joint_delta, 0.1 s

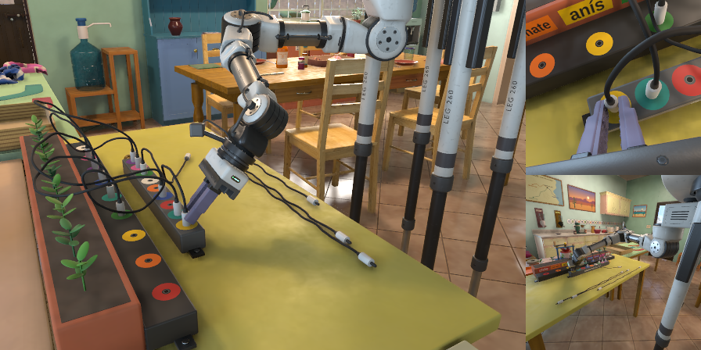R joints 25 94 -109 102 47 -72 99, 839 178 61, 65 -9 -76, -14 -99 0, 13. Torso joints 673. Base. Camera 1079 862 434, -46 -80 -38, -87 49 1

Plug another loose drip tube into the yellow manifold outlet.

R500500500500500500500515
